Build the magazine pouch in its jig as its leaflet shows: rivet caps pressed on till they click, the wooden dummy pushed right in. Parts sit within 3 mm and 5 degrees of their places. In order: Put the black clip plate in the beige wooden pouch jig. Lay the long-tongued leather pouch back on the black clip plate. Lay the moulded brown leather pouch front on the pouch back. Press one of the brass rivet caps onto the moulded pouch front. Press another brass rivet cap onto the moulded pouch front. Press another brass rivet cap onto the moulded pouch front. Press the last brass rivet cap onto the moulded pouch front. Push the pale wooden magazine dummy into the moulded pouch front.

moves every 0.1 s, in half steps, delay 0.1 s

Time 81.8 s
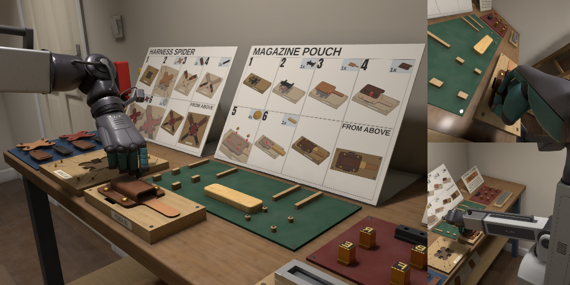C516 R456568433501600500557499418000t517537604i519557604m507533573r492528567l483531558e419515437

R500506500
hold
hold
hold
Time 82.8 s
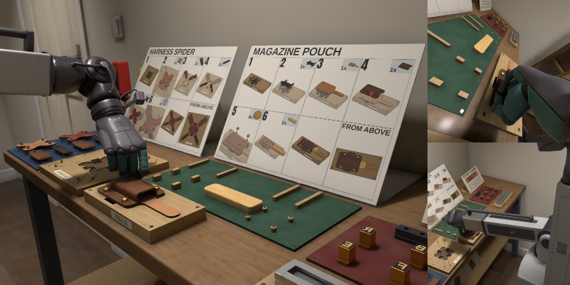C516 R456569433502600500557499418000t517537604i520557603m507533573r492528567l483531558e418516437

R502508499
R502512499
R502516499
R502518499
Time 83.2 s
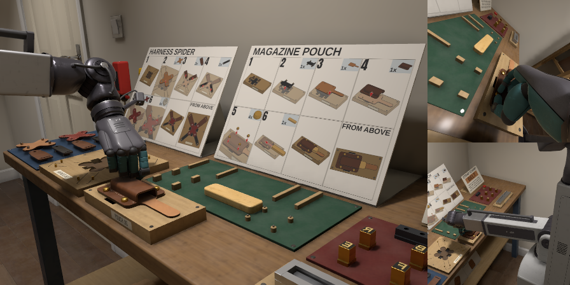C516 R456570433502600500557499418000t517537604i520557603m507533573r492528567l483531558e418517437

R502518499
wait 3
R502514499t500501499i500498500r500500499
R502510499t500500501i500500501r500500501l501500500
R502506499t500499500i500501500r499500500l500500499
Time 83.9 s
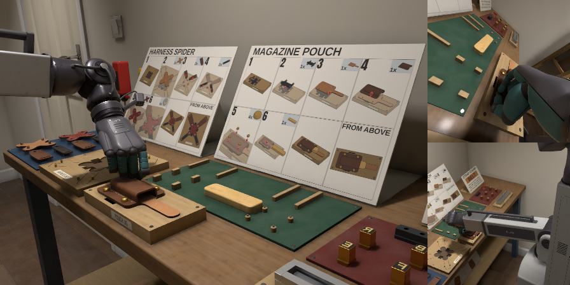C516 R456570433502600499557498418000t518536604i520557602m507533572r492529567l483531558e418517438

R502504499r500500499l499500500
R502502499t500498500i500502501r500500499l500500501
R502500500t500498500i500502501l500500501
R502496500t500494501i499506502m500500501r500500501
R502488500t500492501i498508502m500500506r500501504l500501504
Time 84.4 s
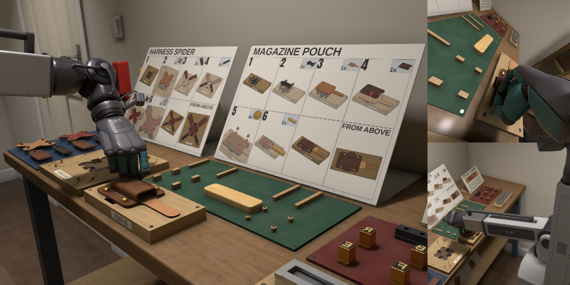C516 R456570433502600499557499418000t518534604i520558602m507533572r492528567l483531558e418517437

R502476499t500494501i498507502m500502511r500501506l500501508
R502466499t500498499m500503511r499501506l500500505
R502452500r499502506l499501508
R502446500r499502504
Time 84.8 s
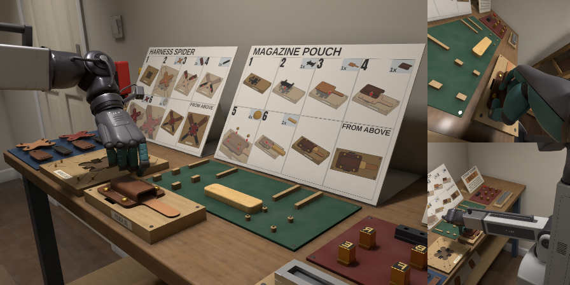C516 R456565433502600500557499418008t518527605i518566605m507534582r492529573l483531564e418513437

R502462500m499501503r500501503l500500504
Ri500501500l500501502
Rr500500501l500500502
hold
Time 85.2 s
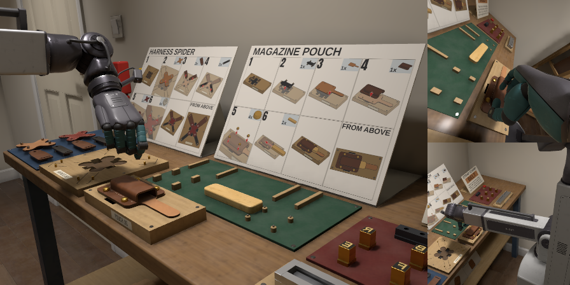C516 R456558433502600500557499418009t518528604i518567605m506536586r491531578l482532569e418506437

hold
Rt500497504i499504506m500502504
Rt501488512i499515513m499511518
Rt500475517i502527514m498537533
Rt498469514i504529508m499557531
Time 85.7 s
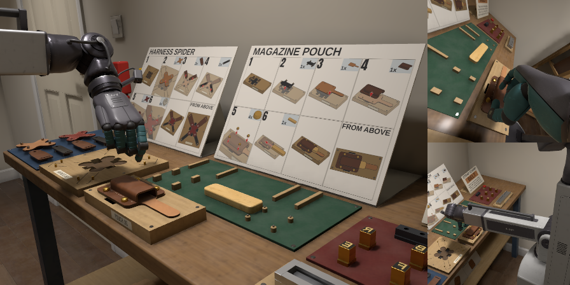C516 R456558433502600500557499418016t518524608i517573611m506538592r491531578l482532570e418506437

Rt498475507i506521502m501551518
Rt499485501i505510499m502533504
Rt500493500i503504500m502518500
Rt499497500
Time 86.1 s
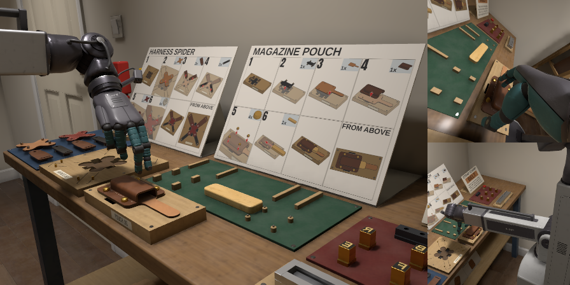C516 R456558433502600500557499418091t516493622i522602619m506596623r491531578l482532570e418506437

R502498499t498502500i500499501m500497500
R512490495500492500500t499507500i500495502m500490500
R523482491500482500500t499510500i500493503m500489500
R533486486500472500500t500511500i500491503m500491500
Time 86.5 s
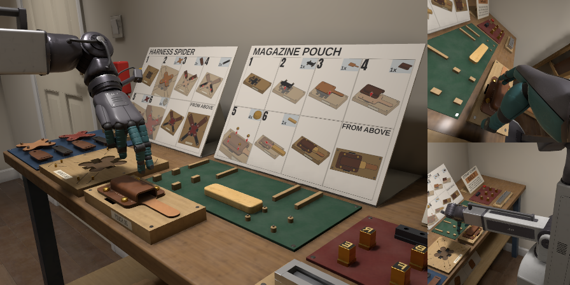C516 R457557433502600500559499419092t515493622i523602620m506599623r491531578l482532570e419506437

R540496481500466500500t500510500i500490503m500491500
R542500482502464500500t500511500i500489502m500491500
R544502482502464500500t500508500m500496500
R544502480500464498500t500501499m500497499
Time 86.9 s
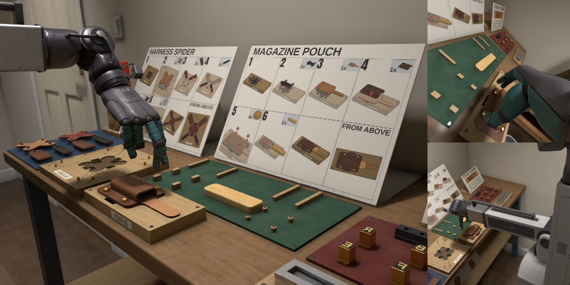C516 R463555430501600500574499432071t515504622i523592622m506589623r491531578l482532570e421504429

R542502480500464498500t500499500i500497500
R542502482500464498500t500499500m500498500
R542502482500464498500t500502500
R542502482500464500500t500502500i500501500m500498500r500500499
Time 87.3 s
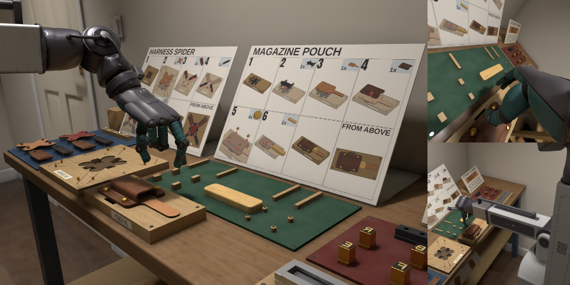C516 R473555426501600500590499457061t515508622i523584623m506584623r491531578l482532570e425504420

R544502480502464500500t500507499i500498500m500496499r500499497l501500498
R544502482502464500500t500501500i500501500m500499500r500500499l501501500
R542502482502464499500t500505500i500498500m500499500r500500498l501500500
R542502482500464498500t500498501i501500500m500503501r500500501l500501502
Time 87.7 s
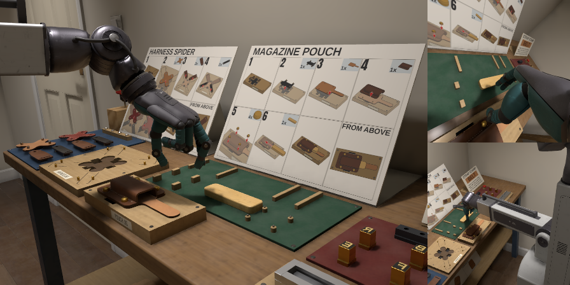C516 R481556422500600500598500482054t515513622i523583623m506581622r491531577l482532569e432504411

R542504480500466500500t500499500m500502500
R544504480500466500500
R542502482502464499500
R542500482502464499500i499500500
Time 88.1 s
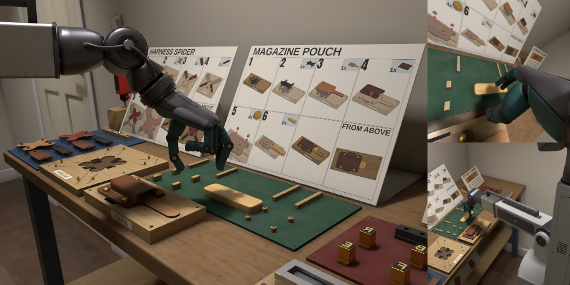C516 R490556418500600500600500508056t515512622i524583623m506583623r491531579l482533570e440505402

R542500482500464500500
R544502482500464500500
R544502480500464498500
R542502480500464498500
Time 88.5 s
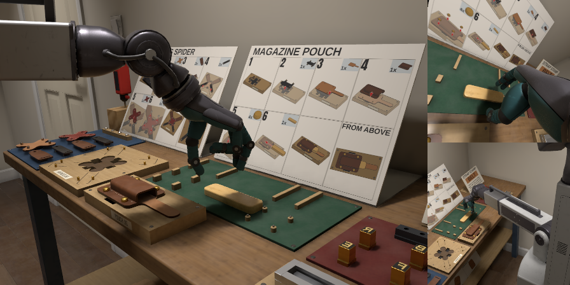C516 R499556414500600500594500535057t515512622i523583623m506584623r491531579l482533570e451505393

R542504482500464500500
R542512482502464500500
R539522483502468500500
R526534488500478500500
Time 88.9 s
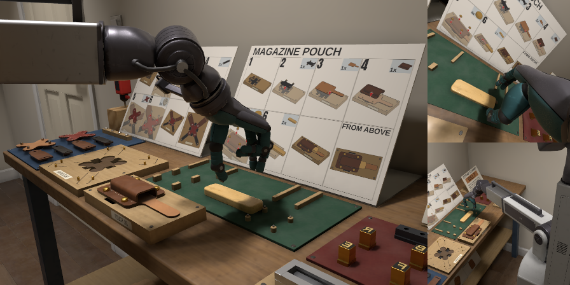C516 R508558410500600500581500558057t515512622i523583623m506584623r491531579l482533570e463506385

R512540495
R502526500
hold
hold
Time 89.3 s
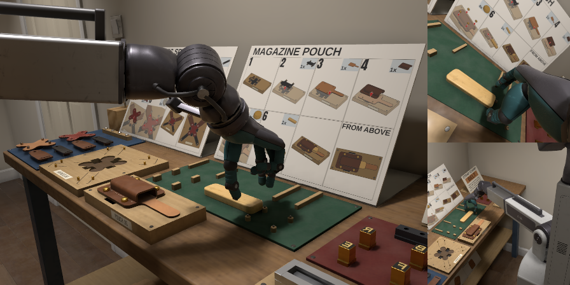C516 R511564408500600500575500566057t515512622i523583623m506584623r491531579l482533570e469512382

R502500500
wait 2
R500514500t500503500i500499500m500497500
R498528500500498500500t500505500i500497500m500495500
R500532500
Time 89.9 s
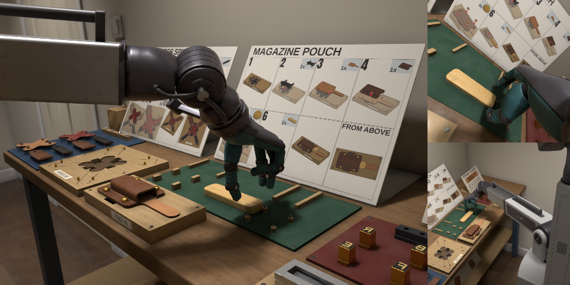C516 R511565408500600500575500566056t515512622i523583623m506583623r491531579l482533570e469513382

R500526500m500495500
R500520500i500498500m500495500
R500512502m500495500
R501506502t499501500i500498500m500495500
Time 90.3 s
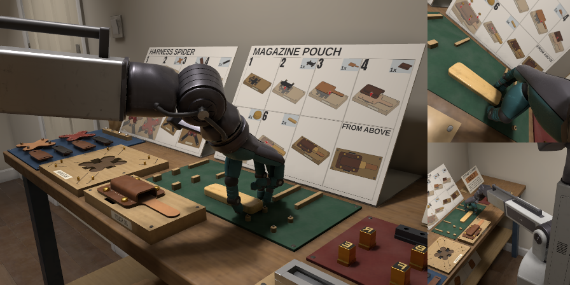C516 R511571408500600500575500567047t516517622i523580623m506577623r491531579l482533570e469518382

Rt499502500i500498500m500495500
Rt500503500i500498500m500495500
R500500500t500503500i500498500m500495500
Rt500504500i500495500m500495500
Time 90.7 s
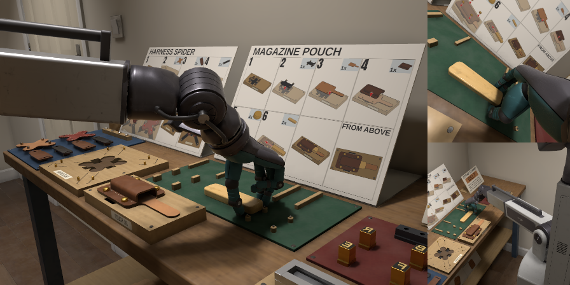C516 R511572408500600500575500567041t515519622i523578623m506571623r491531579l482533570e469519382

Rt500504500i500493500m500495500
Rt500505500i500493500m500498500
Rt500499500i500493500m500501500
Rt500499500i500493500
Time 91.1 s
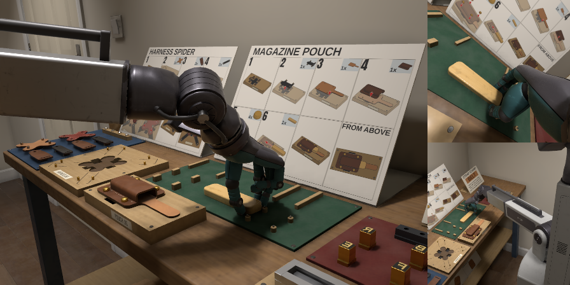C516 R511572408500600500575500567033t515521622i523571623m506567623r491531579l482533570e469519382

Ri500494500
R500494500t501512498i500495499m500494499r500500498l501500499
R500488500t502522494i499492498m500490497r500499496l501499497
R502482500l502499496
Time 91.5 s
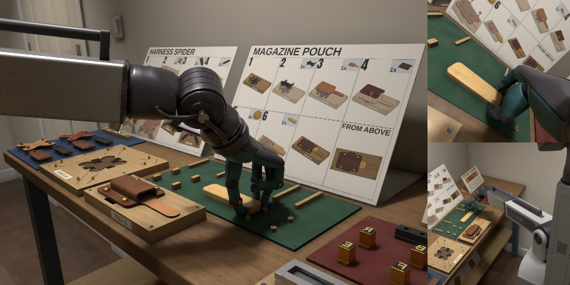C516 R511571408500600500575500567033t515520622i524567623m506567623r491531578l482533570e469518382

R502476500t502519495i499490498m500491497r500499496l502499496
R500472500i499489498r500499496l502500496
R500472500t502519495m499490497r500499496l501499496
R502482500m499490496r500499496l501499496
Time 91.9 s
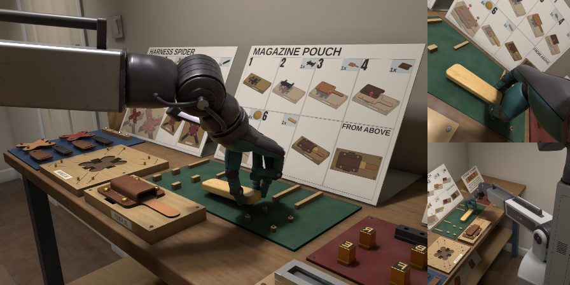C516 R511567408500600500575500567030t515523622i524568623m507566623r491530574l483531565e468514382

Rt502520494r500499496l500499496
Rt502521494i498489497r500499496l501500496
Rr500499496
R498498500t502522493i498488497m500490496r500499496l500500498
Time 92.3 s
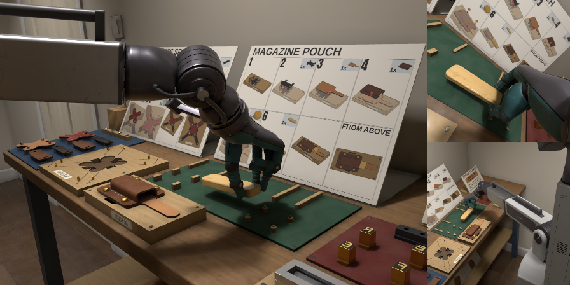C516 R511564408500600500575500567029t515523622i524567623m506566623r492529570l483530560e469512382

R495484497r500500496l500500498
R486470488t503523493
R468474471m499489496r500500497
R450484454t503524493i498487497r500500497
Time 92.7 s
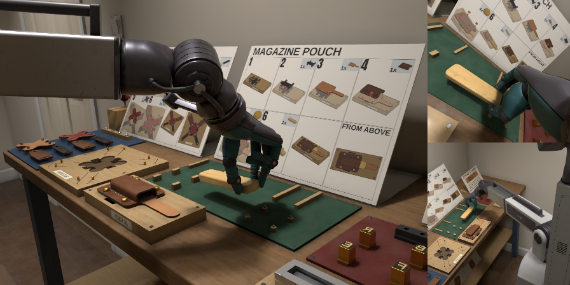C516 R510561407500600500575500567029t515523622i524567623m507566623r492528566l483531557e467509381

R436494443
R429498439t502525492m500488496r500501498
R434502442i498486497
R444504451
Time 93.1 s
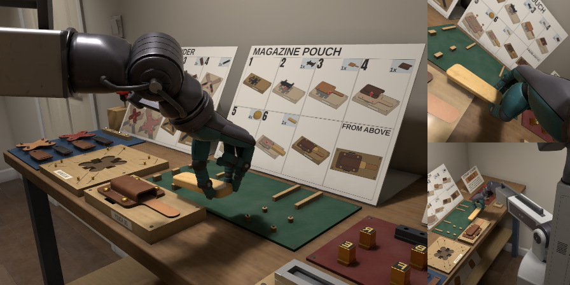C516 R497559396501600500575500567029t515523622i524568623m506566623r492528565l483531556e454508371

R461512465
R476520480
R492516492
hold
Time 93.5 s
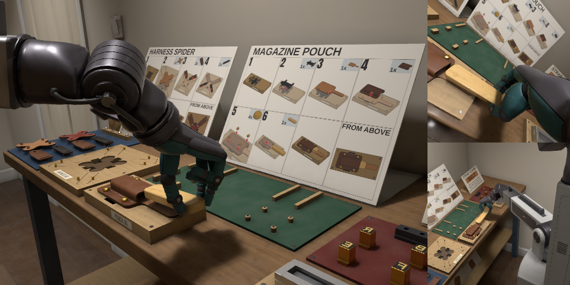C516 R487562388500600500575500567029t515523622i524567623m507566623r492529565l483531556e444509365

R502500500
hold
R502502500
R500508500500502502500
R500516500498504501500
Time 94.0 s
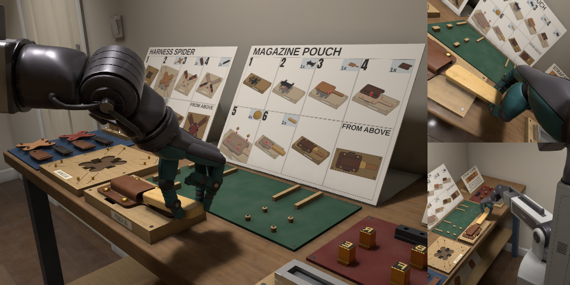C516 R487563388500600500575500567029t515523622i524567623m507566623r492529565l483531556e444510365

R497516503
R494514507
R491508510t504525492m499488495r500500498
R490504514
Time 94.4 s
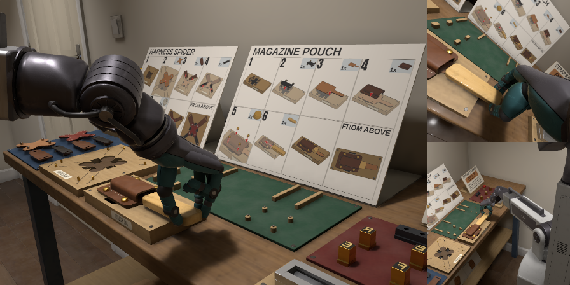C516 R486566388500600499576501565029t515523622i524567623m507566623r492529565l483531556e444512366

R487502517
R482500520
R477500525
R474500530
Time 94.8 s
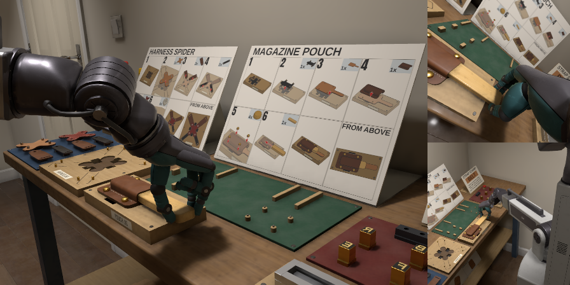C516 R483566391500600499576501565029t516523622i524567623m507565623r492528564l483531556e441512368

R468502537
R465500541
R465500541
R467500539
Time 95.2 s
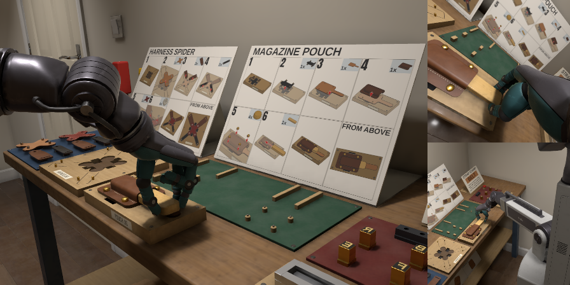C516 R477566399500600499576501565029t516523622i524567623m507565623r492528564l483531556e434512374

R471502534
R476502529
R482500522
R485500517
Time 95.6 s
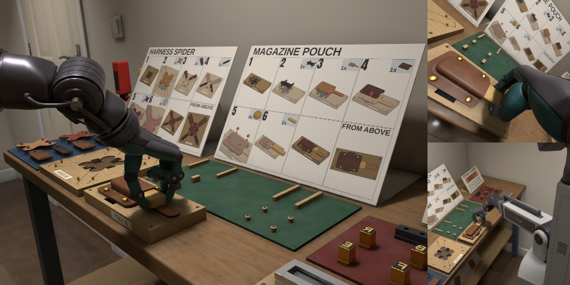C516 R470566407500600499576501565029t516523622i524567623m507565623r492528564l483531556e428512380

R491500512
R494502509
hold
R500500502
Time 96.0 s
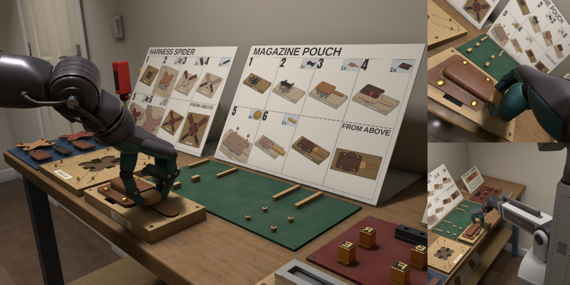C516 R468566409500600499576501565029t516523622i524567623m507565623r492528564l483531556e426512382

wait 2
R502500500t502519495i499490498m499491497
R502500499t501507499i500497500m500497499r500500499
R502498499t500499500i500501500m500501500r500500499l500500499
R502496499r499500500l500500499
R505484497t500499500i499501500m500501500r499500500l500500501
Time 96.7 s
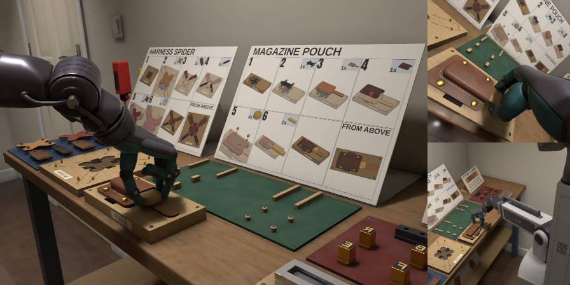C516 R468566409500600499576501565031t516522623i524568624m506566623r492528564l483531556e426512382

R505470495i500502500m500501500r500500501l500500501
R511454490t500498500i500505500m500503500r501500500
R518446486t500495500i500508500m500509500r500500503l500500505
R533440475t500493499i500509499m500511499r500500505
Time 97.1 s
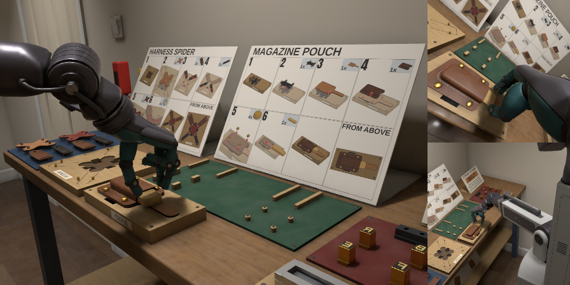C516 R469560408500600499576501565035t516520623i524571624m506568623r492528565l483531556e427507381

R546442466t500491500i500509499m500512500r499502509l500501510
R549448463t500490500i500510499m500511500l500501506
R546454464t499489500i500510499m500511500r499501505
R538460470t500493500m500508500r500501503l500500502
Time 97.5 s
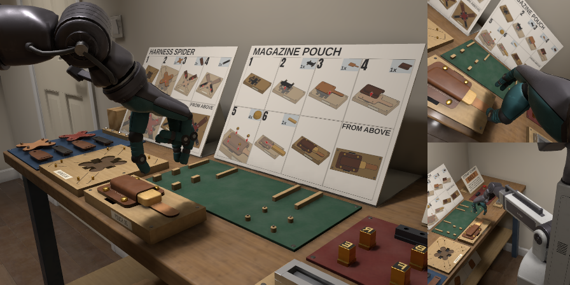C516 R477548401500600499576501565056t515511622i524582623m506582623r492530573l483531564e434497376

R531470477t500497500i500504500m500505500r500501503l500500502
R517484488r500501503l500501505
hold
hold
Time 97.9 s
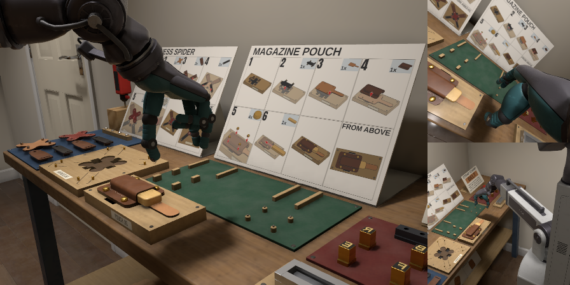C516 R483541396499600499576501565071t515505622i524590623m507590623r492531577l483531567e440492372

hold
Rl500500501
hold
hold
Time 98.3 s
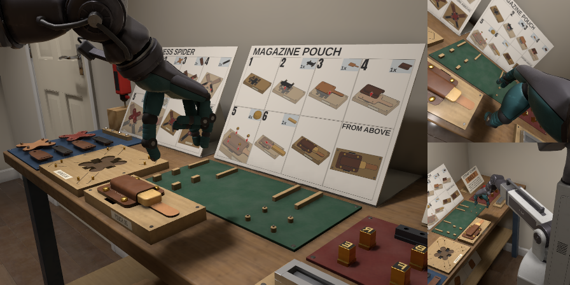C516 R483541396500600499576501565071t515505622i524590623m507590623r491531579l482532570e440492372

hold
hold
hold
hold
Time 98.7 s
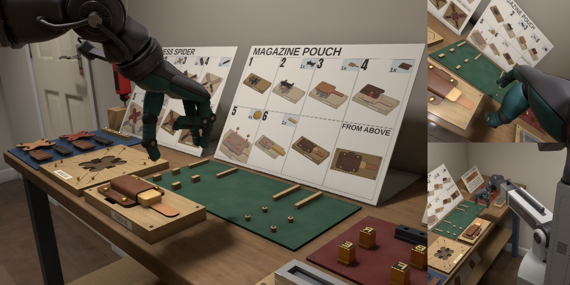C516 R483541396500600499576501565071t515504622i524590623m507590623r491531579l482532570e440492372

done
